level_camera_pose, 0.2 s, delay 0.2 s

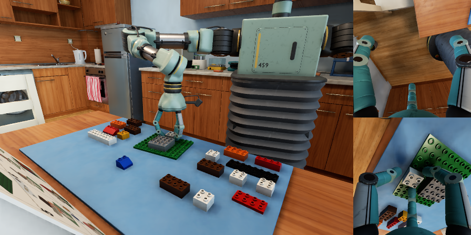R -16 267 637, -2 100 -3, -47 -4 -88, 46, tips 0 -31 146, 27 15 146, -27 15 146. L 526 40 289, 0 100 0, -94 0 34, 142, tips 0 82 147, 71 -41 147, -71 -41 147. Base. Camera 1050, 0 31 95, 100 0 0
R496567409498600497453496412046t500500500i500500500m500500500 L632510322500600500406500534142t500500500i500500500m500500500 B500500500

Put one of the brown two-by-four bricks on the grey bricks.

R493559411498600497452496412047
